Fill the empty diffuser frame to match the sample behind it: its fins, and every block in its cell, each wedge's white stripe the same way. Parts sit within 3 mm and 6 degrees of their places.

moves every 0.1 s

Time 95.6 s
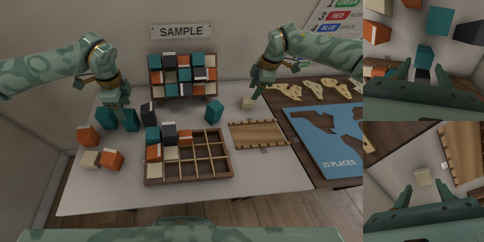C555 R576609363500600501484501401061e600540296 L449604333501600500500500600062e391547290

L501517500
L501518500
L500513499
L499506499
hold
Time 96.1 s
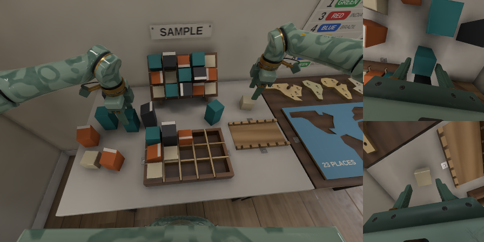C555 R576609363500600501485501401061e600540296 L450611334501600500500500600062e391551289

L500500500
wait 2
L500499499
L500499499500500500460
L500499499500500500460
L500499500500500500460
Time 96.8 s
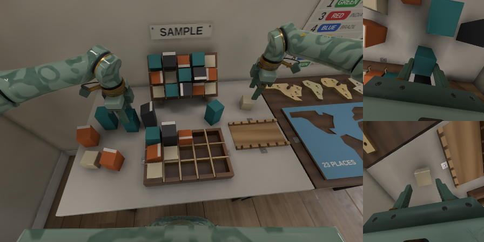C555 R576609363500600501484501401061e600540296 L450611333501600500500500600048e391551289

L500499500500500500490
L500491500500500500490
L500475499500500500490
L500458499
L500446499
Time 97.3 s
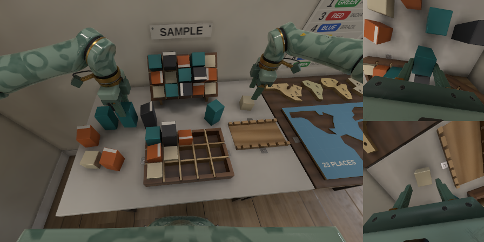C555 R576609363500600501484501401061e600540296 L449599333501600500500500600048e391546290

L505440497e500472503
L512441492500500500500
L523448486500499500500
L535459479
L545469473500498500500
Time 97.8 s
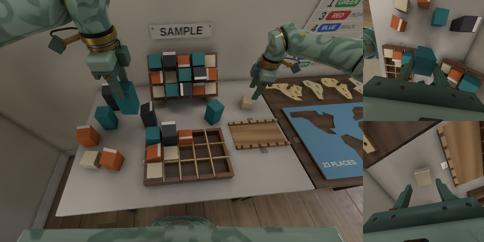C555 R576609363500600501485501401061e601540296 L461572326501600500499500600048e395531293

L549478470500498500500
L551485469500498500500
L552489469500498499500
L553495469500498499500e543503517
L552501468499498499500e547508515
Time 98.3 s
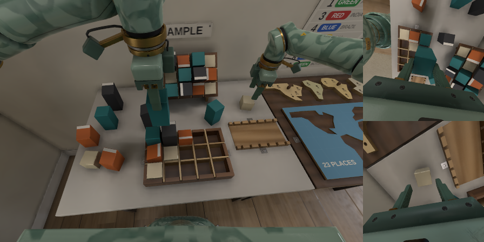C555 R576609363500600501484501401061e600540296 L488566309500600500494500600048e415528303

L549511470499498499500e546514512
L543525474500498500500e542522509
L531540481500498500500
L516552490500499499500
L505553497
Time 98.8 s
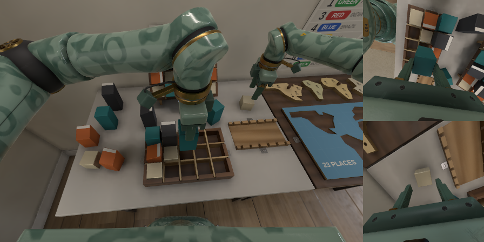C555 R576609363500600501485501401061e600540296 L505585299500600499491501600048e433541307

L500546499
L500532499
L500517499
L499505500
L499501500
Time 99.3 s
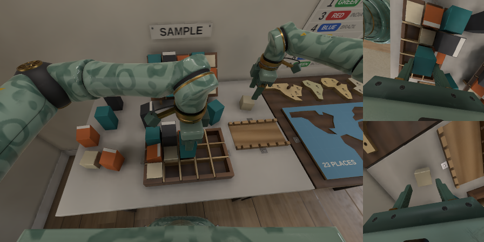C555 R576609363500600501484501401061e600540296 L505597300501600499491501600048e432550306

hold
hold
hold
L500504499
L499509499
L499512500
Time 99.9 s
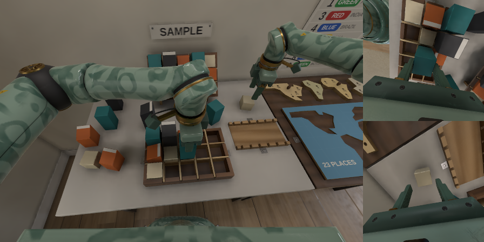C555 R576609363500600501484501401061e600540296 L505600300501600499491501600048e432551305

L499513500e500512497
L500517499
L500519499
L500516500
L500510500
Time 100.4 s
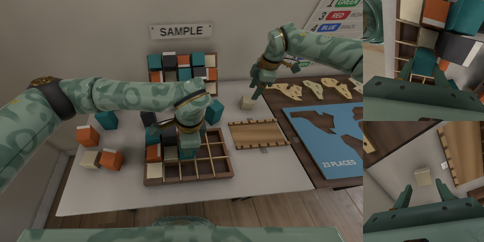C555 R576609363500600501485501401061e600540296 L505609300501600499491501600048e431558304

L500505499
hold
hold
L500501499500500500514
hold
hold
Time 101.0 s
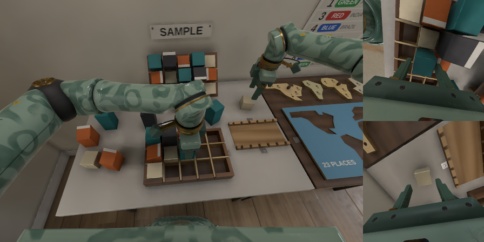C555 R576609363500600501484501401061e600540296 L505610300501600499491501600062e432559304

hold
L499497500
L499483500
L496468499
L484462497500502500500
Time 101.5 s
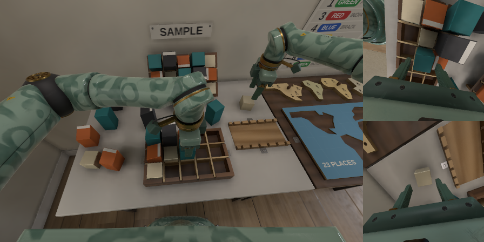C555 R576609363500600501485501401061e600540296 L504603300501600500491500600062e431554305

L468464496500505501500
L453479495499506501500e456487493
L445496494499507500500e445498485
L442507493500507500500e441502478
L442513493500507501500e443502473
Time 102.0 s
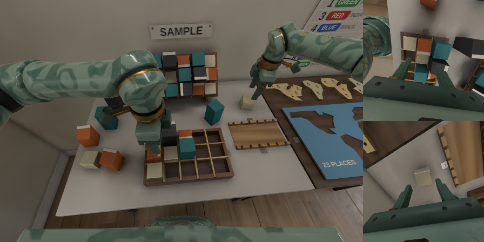C555 R576609363500600501485501401061e600540296 L480595298502600500502500600062e407548299

L443517493499508501500e444502467
L443518494499508501500e446501461
L443518494500507501500
L445518493500507501500
L453515494500506500500
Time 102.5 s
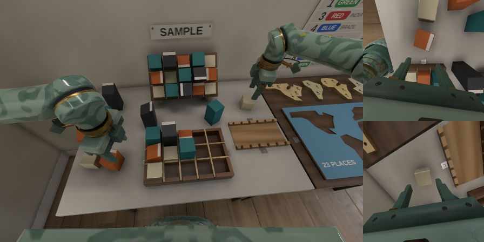C555 R576609363500600501485501401061e600540296 L450604295501600500516500599062e379548278

L464511495500504500500
L480507498500502501500
L494505499
L500503500
hold
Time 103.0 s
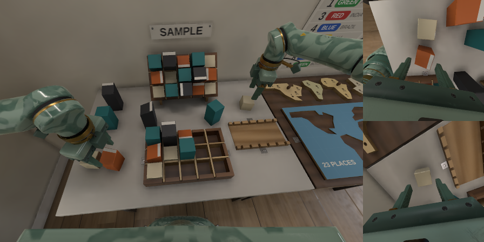C555 R576609363500600501484501401061e600540296 L440608294501600500520500598062e372548268

hold
L500515500
L500530500
L500527500
L500516500
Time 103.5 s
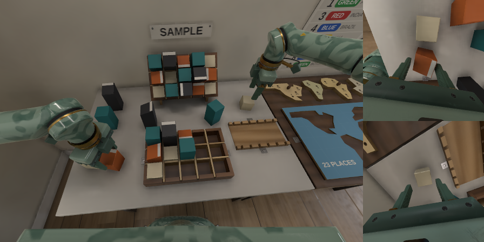C555 R576609363500600501485501401061e600540296 L440618294500600500520500598062e373552268

L500507499
hold
hold
hold
L500499500500500500460
L500499500500500500460
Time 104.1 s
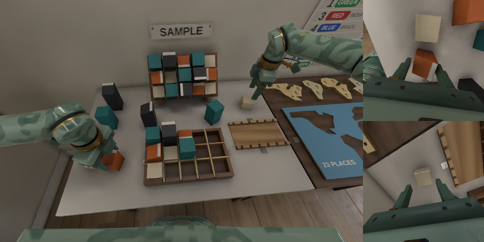C555 R576609363500600501484501401061e600540296 L440620294500600500520500598058e373553268

L500500500500500500460
L500500500500500500490
L501490499500500500490
L501474499500500500490
L511461499500499500500
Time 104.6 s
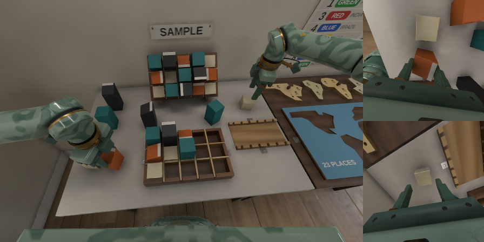C555 R576609363500600501485501401061e600540296 L440615294501600500520500598048e373551268

L527455498500497500500
L543459496500496500500
L554468496500495500500
L560476495499494500500
L562480495500494499500
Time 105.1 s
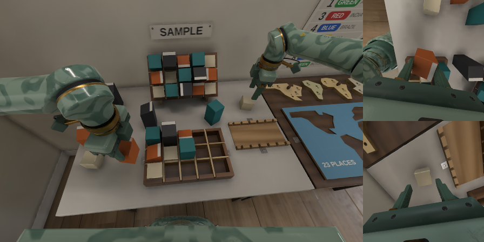C555 R576609363500600501484501401061e600540296 L463596292500600500512500599048e390547289

L563481494500494499500
L562482494500493499500
L562482494500493499500
L562482495500494499500
L563485495500494499500e567496511
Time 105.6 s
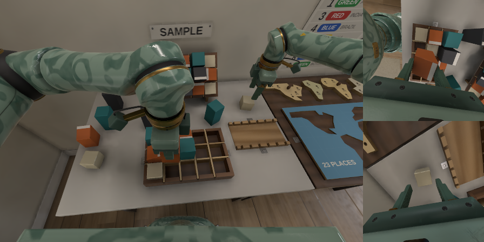C555 R576609363500600501485501401061e600540296 L496586289500600499500501600048e426543306

L564492495501493499500e566499504
L554510496501494499500e551508499
L535534497e530523495
L516547499500499499500e512533494
L505546500
